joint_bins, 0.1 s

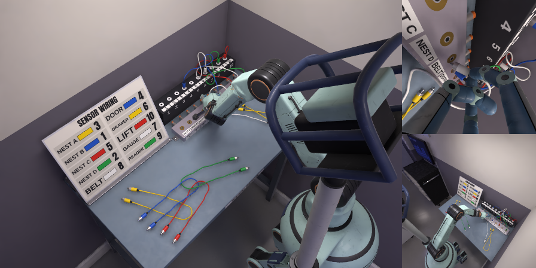R joints -2 39 108 -116 39 150, 612 -118 77, 61 -54 -58, 45 -37 82, 15, tips 0 28 100, 8 5 144, -5 8 142. Torso joints 287. Base. Camera -89 673 1240, 41 -43 -80, -72 -70 0

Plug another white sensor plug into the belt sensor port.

128 128 128 128 128 128 24 128 128 128 128 128 128 128 128 128 128 128 128 128
